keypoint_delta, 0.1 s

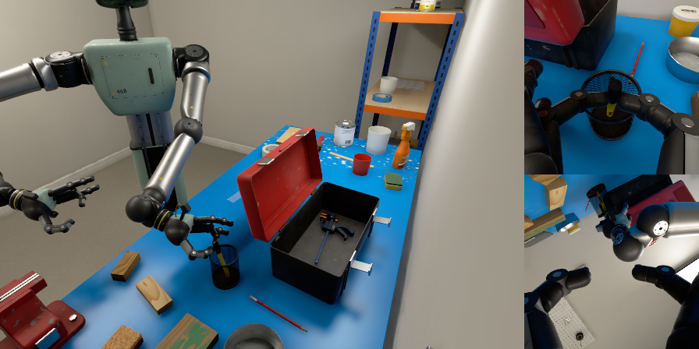R -519 526 665, 97 22 -11, 19 -41 89, 40, tips 0 -30 129, 23 101 131, 0 28 131, -23 103 129. L -128 591 601, 89 39 -24, -29 7 -96, 6, tips 0 14 130, 23 -77 145, 0 -9 131, -23 -77 145. Camera 714, 0 51 86, 100 0 0

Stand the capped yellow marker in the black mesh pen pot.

R500500500499502496501498504t500500500i500503497m500499500r500500500 L500502500501499506498500494t500495497i500500500m500507496r500500500
